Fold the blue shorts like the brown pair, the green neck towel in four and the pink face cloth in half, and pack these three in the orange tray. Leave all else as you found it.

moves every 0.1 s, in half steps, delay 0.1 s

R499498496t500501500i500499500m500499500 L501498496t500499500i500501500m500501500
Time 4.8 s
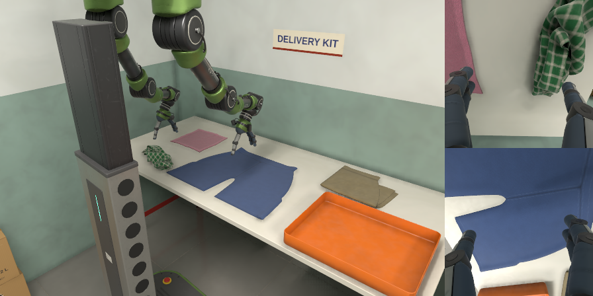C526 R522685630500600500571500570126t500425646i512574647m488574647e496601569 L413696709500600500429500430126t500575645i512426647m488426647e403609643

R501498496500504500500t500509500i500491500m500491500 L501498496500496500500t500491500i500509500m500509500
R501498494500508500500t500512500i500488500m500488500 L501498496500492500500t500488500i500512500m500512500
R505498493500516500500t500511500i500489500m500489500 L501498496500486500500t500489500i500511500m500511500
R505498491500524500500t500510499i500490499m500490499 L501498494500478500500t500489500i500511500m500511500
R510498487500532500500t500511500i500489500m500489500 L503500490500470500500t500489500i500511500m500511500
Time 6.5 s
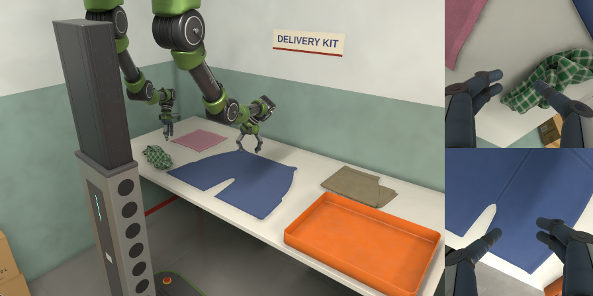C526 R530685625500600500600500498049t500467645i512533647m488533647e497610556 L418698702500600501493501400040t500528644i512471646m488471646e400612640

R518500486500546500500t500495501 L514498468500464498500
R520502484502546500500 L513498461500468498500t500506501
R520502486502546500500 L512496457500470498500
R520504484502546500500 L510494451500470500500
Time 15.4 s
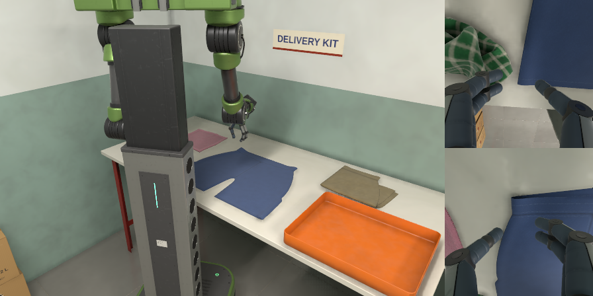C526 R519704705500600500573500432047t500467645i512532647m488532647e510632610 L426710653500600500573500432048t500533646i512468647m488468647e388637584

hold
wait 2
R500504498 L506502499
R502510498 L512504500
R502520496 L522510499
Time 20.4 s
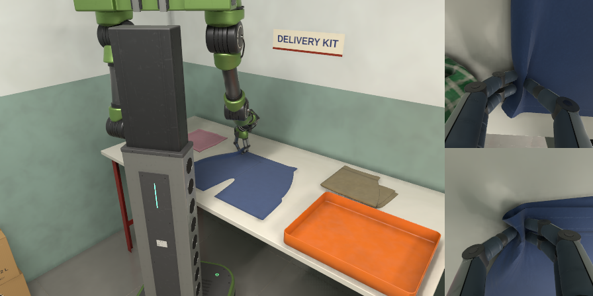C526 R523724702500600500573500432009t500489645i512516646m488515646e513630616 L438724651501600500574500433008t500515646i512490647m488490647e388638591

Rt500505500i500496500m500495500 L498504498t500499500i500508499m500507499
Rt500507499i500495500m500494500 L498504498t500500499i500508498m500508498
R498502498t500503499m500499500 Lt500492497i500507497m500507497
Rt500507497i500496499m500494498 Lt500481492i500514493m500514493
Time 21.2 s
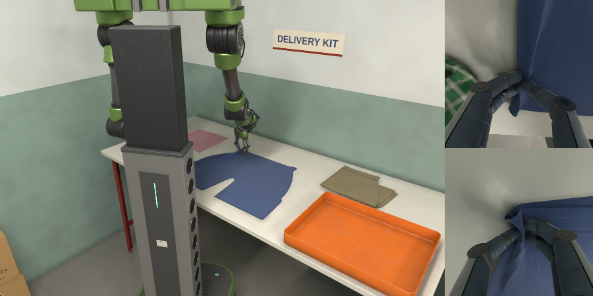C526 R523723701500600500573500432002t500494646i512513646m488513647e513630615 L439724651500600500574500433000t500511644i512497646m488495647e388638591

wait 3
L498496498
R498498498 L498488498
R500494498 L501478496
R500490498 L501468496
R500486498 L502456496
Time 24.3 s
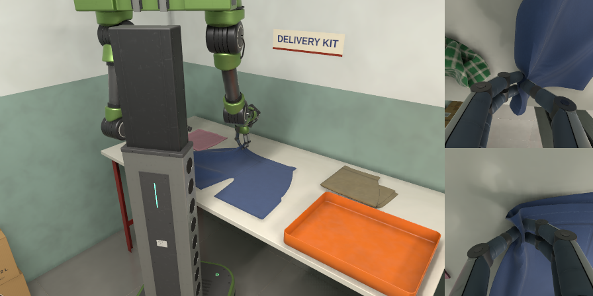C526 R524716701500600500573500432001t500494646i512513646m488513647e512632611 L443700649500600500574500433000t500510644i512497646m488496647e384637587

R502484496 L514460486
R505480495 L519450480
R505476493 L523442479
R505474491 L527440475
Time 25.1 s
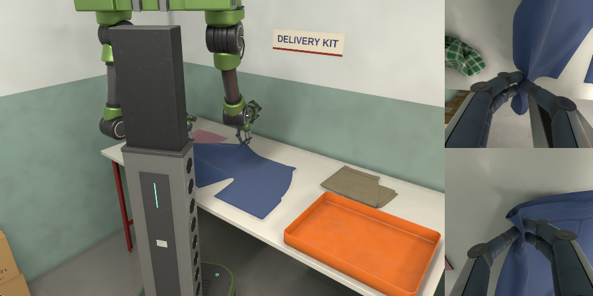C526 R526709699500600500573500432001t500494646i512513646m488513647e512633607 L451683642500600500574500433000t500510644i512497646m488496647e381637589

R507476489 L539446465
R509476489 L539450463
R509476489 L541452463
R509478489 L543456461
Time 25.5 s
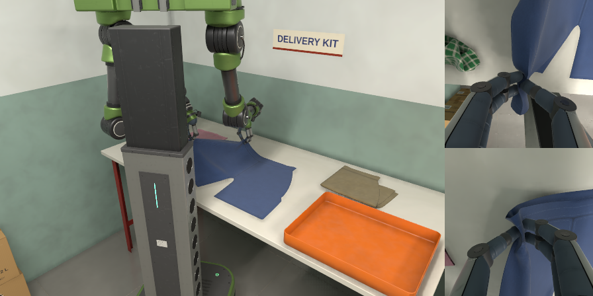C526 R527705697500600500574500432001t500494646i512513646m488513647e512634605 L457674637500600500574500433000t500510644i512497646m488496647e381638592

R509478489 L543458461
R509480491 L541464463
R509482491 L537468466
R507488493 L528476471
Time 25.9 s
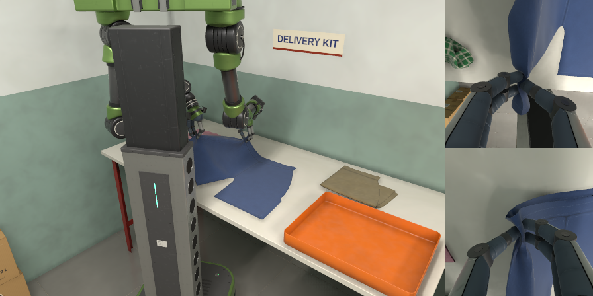C526 R529702696500600500573500432001t500494646i512513646m488513647e512634604 L465667631500600500574500433000t500510644i512497646m488496647e383638596

R505490493 L519482478
L510490487
hold
L501498496
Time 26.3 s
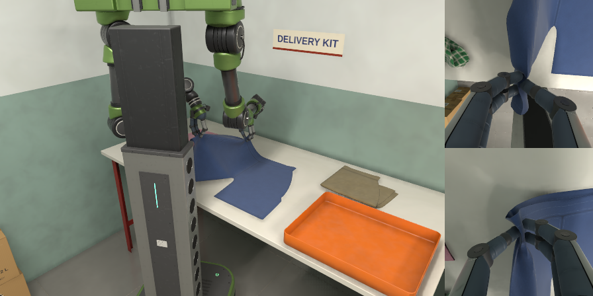C526 R530701695500600500573500432001t500494646i512513646m488513647e512635603 L468665628500600500574500433000t500510644i512497646m488496647e385639599

hold
hold
hold
hold
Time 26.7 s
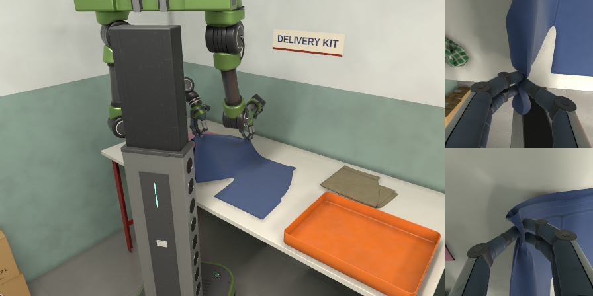C526 R530701695500600500573500432001t500494646i512513646m488513647e512635603 L468665627500600500574500433000t500510644i512497646m488496647e385639599

R498498500
hold
hold
hold
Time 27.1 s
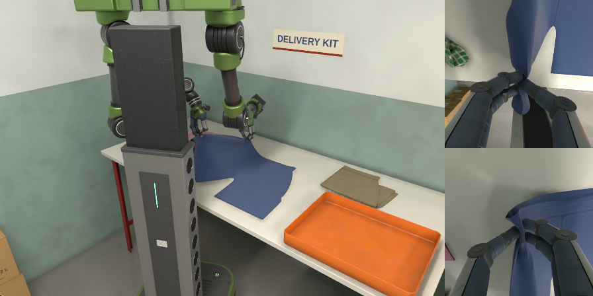C526 R530700695500600500573500432001t500494646i512513646m488513647e512635603 L468665627500600500574500433000t500510644i512497646m488496647e385639599

hold
hold
hold
hold
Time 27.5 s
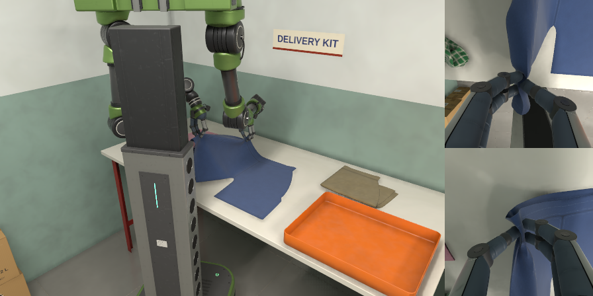C526 R530700695500600500573500432001t500494646i512513646m488513647e512635603 L468665627500600500574500433000t500510644i512497646m488496647e385639599

hold
B498495500
B493486500
B486473500
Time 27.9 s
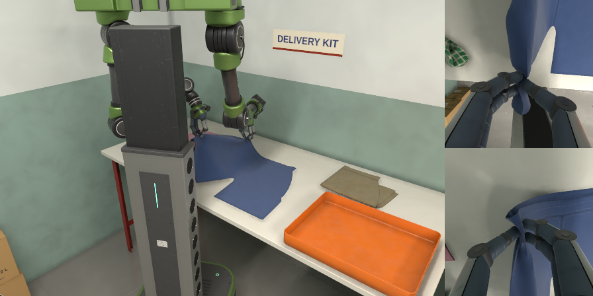C526 R531700695500600500573500432001t500494646i512513646m488513647e512635603 L469665627500600500574500433000t500510644i512497646m488496647e385639599

B480462500
B475452500
B471446500
B469442500
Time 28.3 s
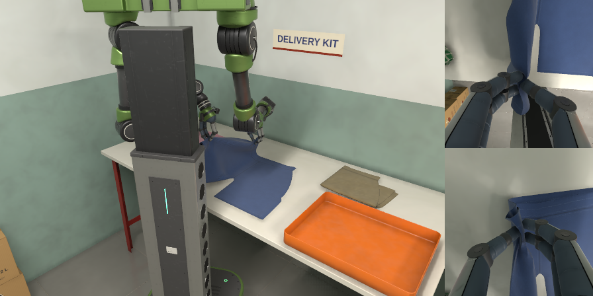C526 R544700682500600500573500432001t500494646i512513646m488513647e524635592 L483665614500600500574500433000t500510644i512497646m488496647e397639588

B469441500
B470443500
B472448500
B476455500
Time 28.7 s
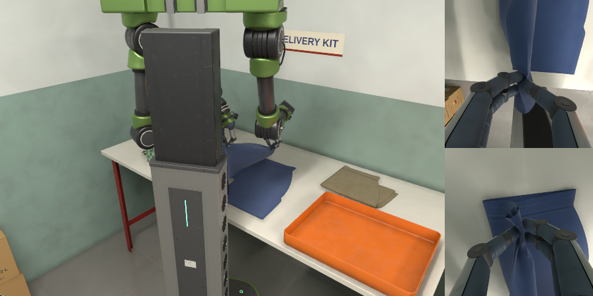C526 R565700663500600500574500432001t500494646i512513646m488513647e544635574 L503665596500600500574500433000t500510644i512497646m488496647e417639569

B482464500
B487475500
B493488500
hold
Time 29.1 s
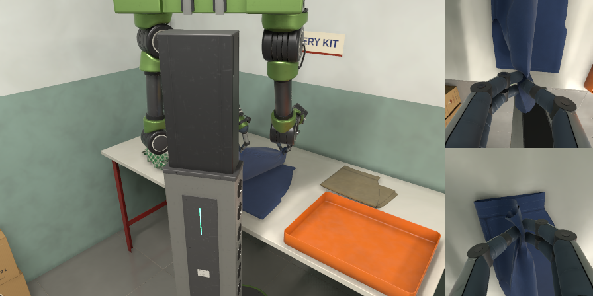C526 R576700653500600500574500432001t500494646i512513646m488513647e557634562 L515665585500600500574501433000t500510644i512497646m488496647e430639557

hold
hold
hold
hold
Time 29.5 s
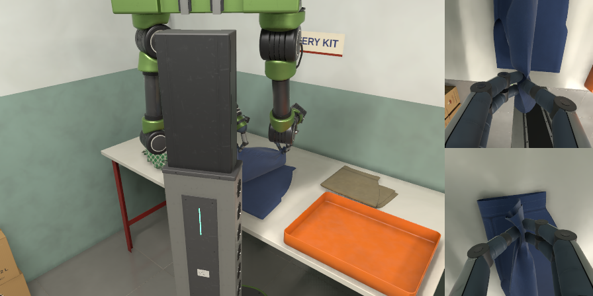C526 R575701654500600500574499432001t500494646i512513646m488513647e557635561 L513665586500600500574500433000t500510644i512497646m488496647e430639557

hold
hold
hold
hold
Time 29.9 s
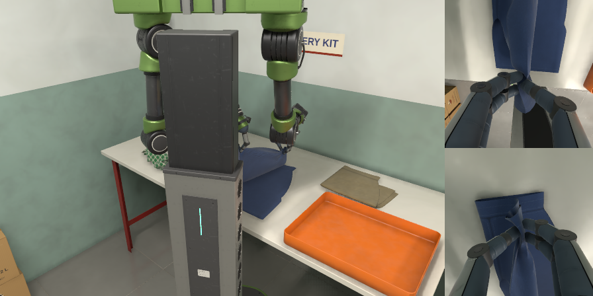C526 R576700653500600500573500432001t500494646i512513646m488513647e557635561 L514665585500600500574500433000t500510644i512497646m488496647e430639557

hold
hold
hold
hold
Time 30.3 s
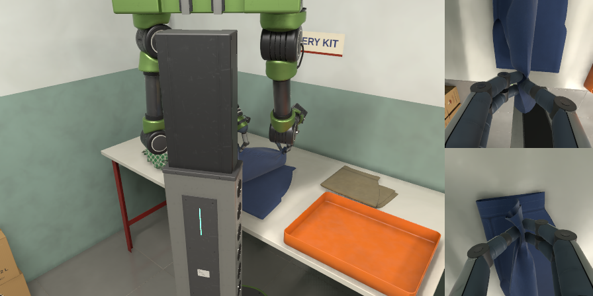C526 R575700653500600500574500432001t500494646i512513646m488513647e557635561 L514665586500600500574500433000t500510644i512497646m488496647e431639557

hold
hold
hold
hold
R496496501 L494498503
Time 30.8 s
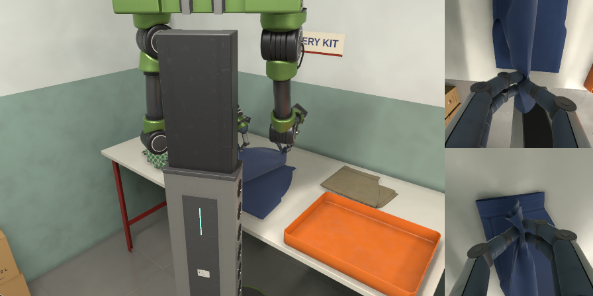C526 R576700653500600500574500432001t500494646i512513646m488513647e557635561 L514665585500600500574500433000t500510644i512497646m488496647e431639557

R491492505 L487496506
R487486510 L478494513
R482482514 L471494520
R476478517 L464492528
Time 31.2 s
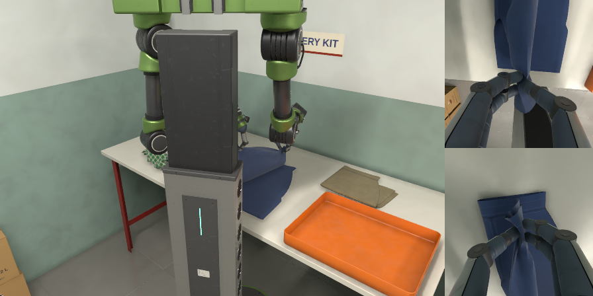C526 R575700654500600500574500432001t500494646i512513646m488513647e557634562 L512664587500600500574500433000t500510644i512497646m488496647e430639556

R473476521 L459492533
R471474522 L455490535
R471474524 L455490535
R469474522 L455490535
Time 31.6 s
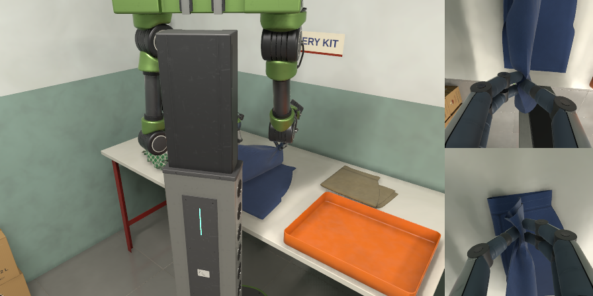C526 R571696658500600500574500432001t500494646i512513646m488513647e556634564 L506663592500600500574500433000t500510644i512497646m488496647e429638554

R471474522 L455490535
R471476520 L457492533
R478478517 L462492527
R480482514 L471494520
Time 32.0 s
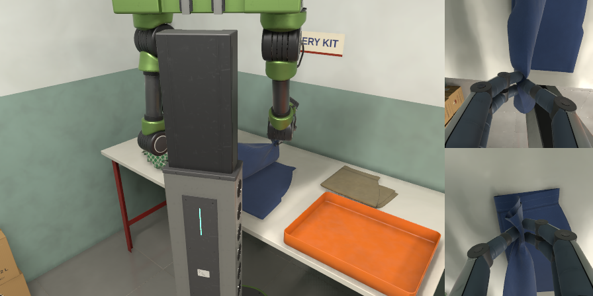C526 R566692662500600500573500432001t500494646i512513646m488513647e555633566 L499662598500600500574500433000t500510644i512497646m488496647e430638552

R487486510 L480494516
L487496508
hold
R498498498
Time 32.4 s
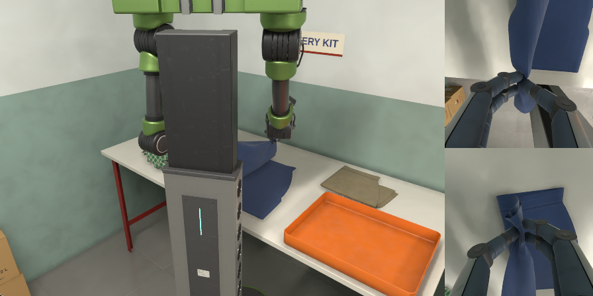C526 R563690664500600500574500432001t500494646i512513646m488513647e555632568 L495661602500600500574500433000t500510644i512497646m488496647e431638551

hold
hold
hold
hold
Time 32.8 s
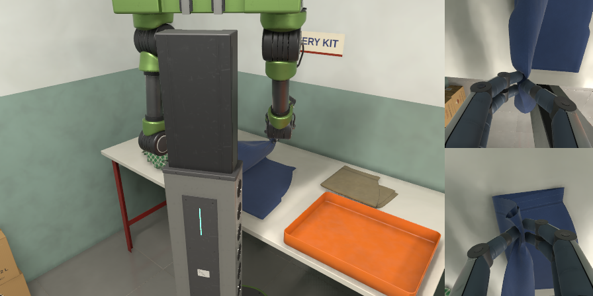C526 R563690664500600500574500432001t500494646i512513646m488513647e555632568 L494661602500600500574500433000t500510644i512497646m488496647e431638551

hold
hold
hold
hold
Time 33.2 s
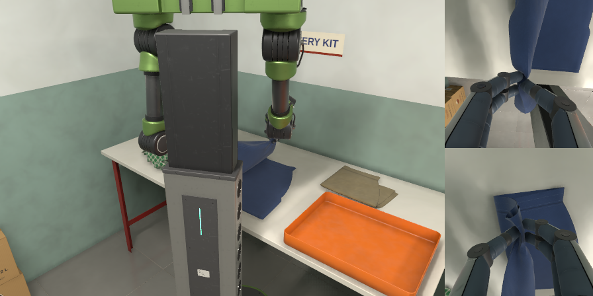C526 R563690664500600500574500432001t500494646i512513646m488513647e555632568 L494661602500600500574500433000t500510644i512497646m488496647e431638551

hold
hold
hold
hold
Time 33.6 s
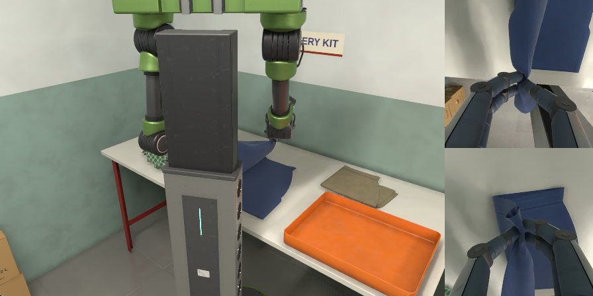C526 R563690664500600500574500432001t500494646i512513646m488513647e555632568 L494661602500600500574500433000t500510644i512497646m488496647e431638551

hold
hold
hold
hold
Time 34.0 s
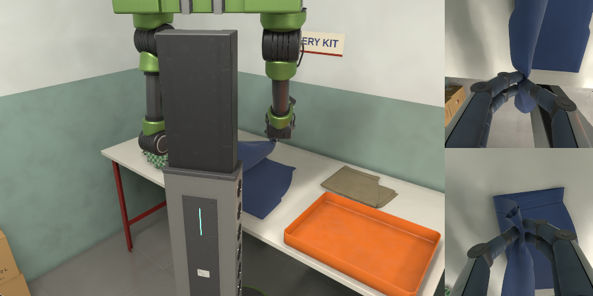C526 R563690664500600500574500432001t500494646i512513646m488513647e555632568 L494661602500600500574500433000t500510644i512497646m488496647e431638551

hold
hold
hold
hold
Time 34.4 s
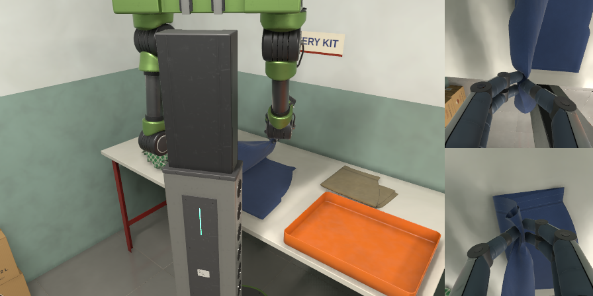C526 R563690664500600500574500432001t500494646i512513646m488513647e555632568 L494661602500600500574500433000t500510644i512497646m488496647e431638551

R500500498 L500504498
R500502498 L499510496
R502506496 L499518494
R502508496 L501524492
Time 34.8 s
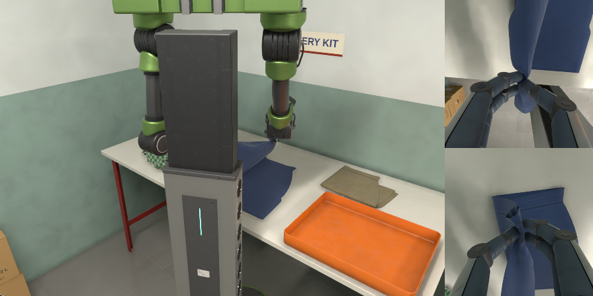C526 R563690664500600500574500432001t500494646i512513646m488513647e555632568 L494662602500600500574500433000t500510644i512497646m488496647e431638551

R507510493 L505530489500502500500
R509512491 L510532485
R511512489 L517528480
R512510487 L521522475
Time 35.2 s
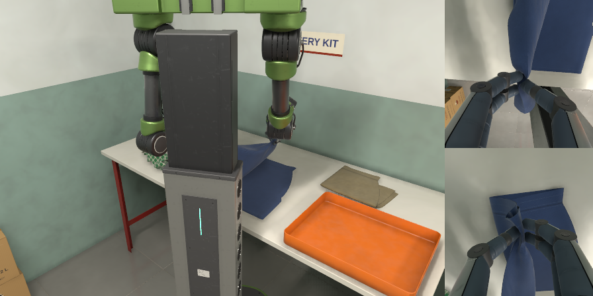C526 R564692663500600500574500432001t500494646i512513646m488513647e555633568 L495667600500600500573500432000t500510644i512497646m488496647e429638550

R512508485 L526518471
R512508485 L528516471
R512508485 L528516469
R514510486 L528516471
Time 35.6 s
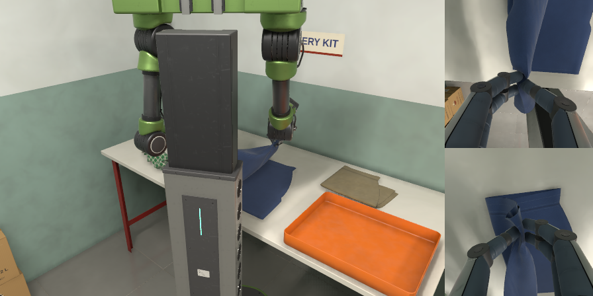C526 R566694661500600500574500432001t500494646i512513646m488513647e556633566 L500671596500600500573500432000t500510644i512497646m488496647e427638550

R514512486 L528516471
R514512486 L528516473
R514510488 L526516473
R512510487 L521512477
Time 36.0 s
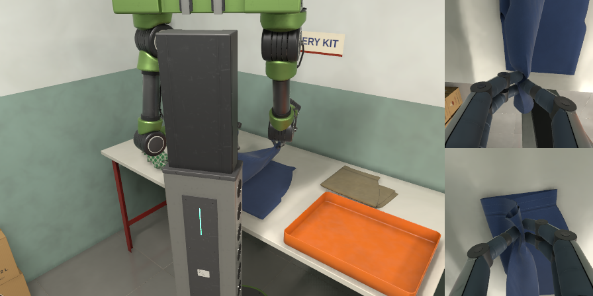C526 R569696659500600500574500432001t500494646i512513646m488513647e556634565 L505674591500600500573500432000t500510644i512497646m488496647e426638551

R509508491 L517510480
R507506493 L512506485
hold
hold
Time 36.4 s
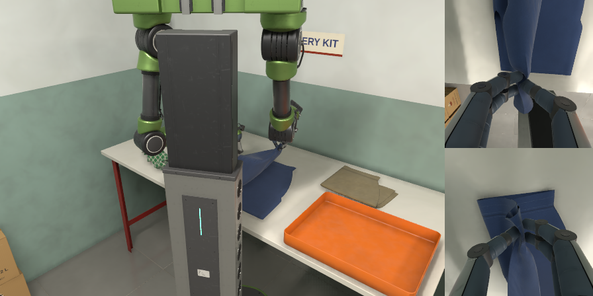C526 R570698658500600500574500432001t500494646i512513646m488513647e556634564 L508676588500600500573500432000t500510644i512497646m488496647e425638552

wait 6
R501500496 L505502493
R503502494 L509506489
R507506491 L518510482
R509510489 L523514477
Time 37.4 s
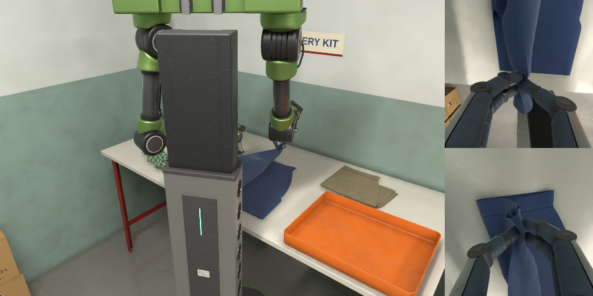C526 R571698657500600500574500432001t500494646i512513646m488513647e556634564 L509676588500600500573500432000t500510644i512497646m488496647e425638552

R512514487 L530518470
R514516486 L535522464
R516518486 L537526462
R516518486 L537530462
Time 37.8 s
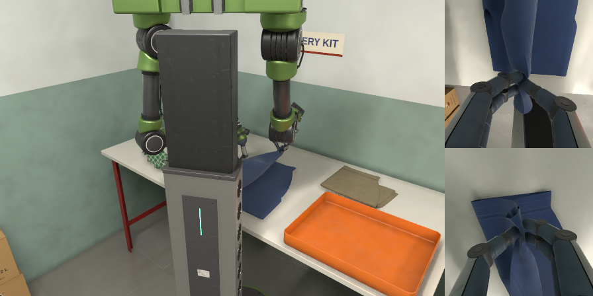C526 R573700656500600500574500432001t500494646i512513646m488513647e557634563 L514679583500600500573500432000t500510644i512497646m488496647e426638554

R514518486 L537530462
R514518486 L535532462
R512518487 L535534464
R512518487 L533536466
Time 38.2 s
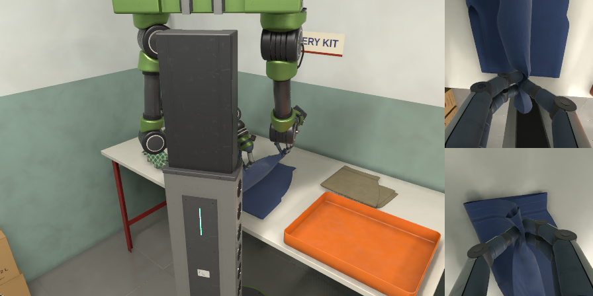C526 R575704654500600500574500432001t500494646i512513646m488513647e557634562 L520684577500600500573500432000t500510644i512497646m488496647e428638557

R511518489 L532538468
R512518487 L532540468
R511518489 L530542470
R509518489 L530542470
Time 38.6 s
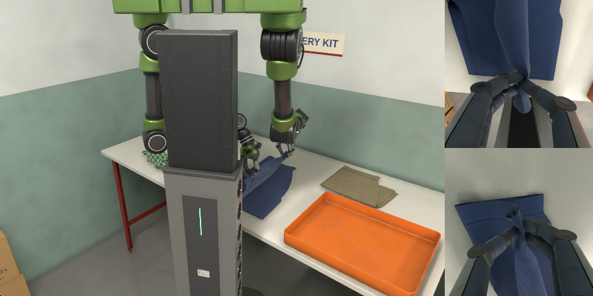C526 R578707652500600500573500432001t500494646i512513646m488513647e558634561 L526691572500600500573500432000t500510644i512497646m488496647e430639559

R509520491 L528544471
R509520491 L526546471
R509518493 L525546475
R507518493 L523548475
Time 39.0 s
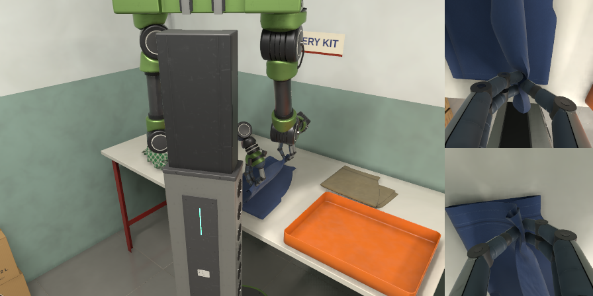C526 R580711650500600500574500432001t500494646i512513646m488513647e559634561 L531699567500600500573500432000t500510644i512497646m488496647e434639561

R507520493 L523550477
R507520493 L521552478
R507520493 L521552480
R507520495 L516552482
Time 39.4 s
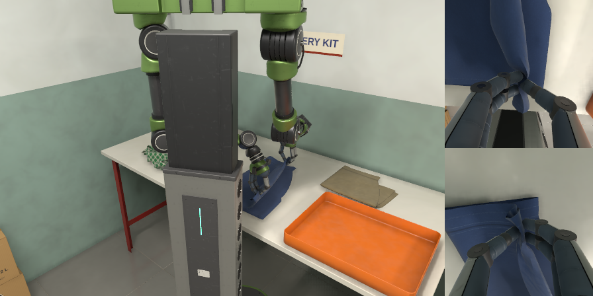C526 R581714649500600500574500432001t500494646i512513646m488513647e559634562 L536707564500600500573500432000t500510644i512497646m488496647e438639562

R504518497 L514548484
R502516496 L512542485
R502512496 L509532489
R500508498 L507524491
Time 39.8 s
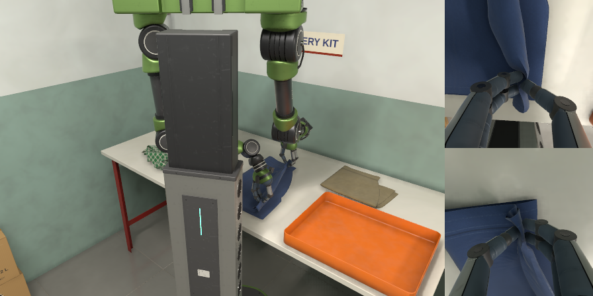C526 R582718649500600500574500432001t500494646i512513646m488513647e560634563 L538716561500600500573500432000t500510644i512497646m488496647e442639562

L501514494
hold
hold
hold
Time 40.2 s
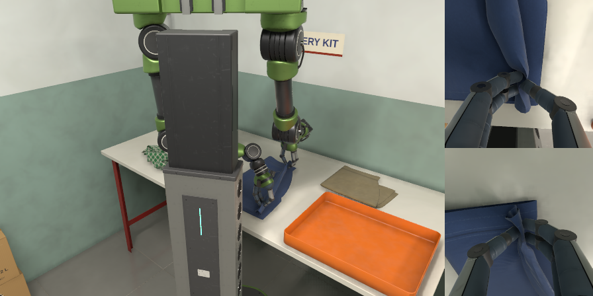C526 R582719648500600500574500432001t500494646i512513646m488513647e560634563 L540719560500600500574500432000t500510644i512497646m488496646e444639562

R500498498
Rt500522486i500482492m500481491 L501500496t500480489i500515491m500516491
R503500494t500505495i500495497m500494497 Lt500495496i500499497m500501497
R505500495t500486499i500508499m500508499 L503502494t500511501i500483500m500484500
R505500493t500480500i500513500m500512500 L503502494t500516502i500479501m500480500
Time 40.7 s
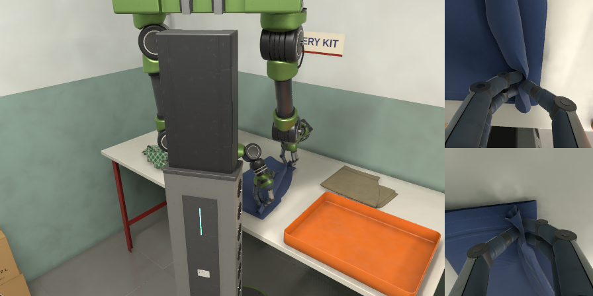C526 R583719648500600500574500432002t500494645i512512646m488513647e560634563 L540719560500600500574500432000t500510644i512496646m488495646e444639562

R505500493t500479501i500514501m500514500 L505500493t500518503i500479502m500479501
R503500492t500488501i500508501m500508501 L505500493t500509501i500489501m500489501
R503500492t500497500m500503500 L505500495i500497500m500497500
R503500492 L505502495
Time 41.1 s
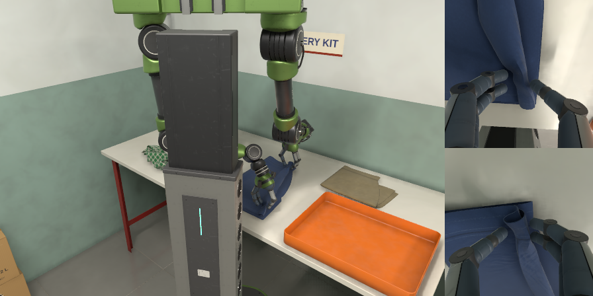C526 R584719647500600500573500432035t500473645i512525646m488525646e561634562 L541720559500600500573500432035t500527646i512474647m488474647e445639563

R505500493t500501500i500499500 L505500495
R505500493 L503500494
hold
L499500496
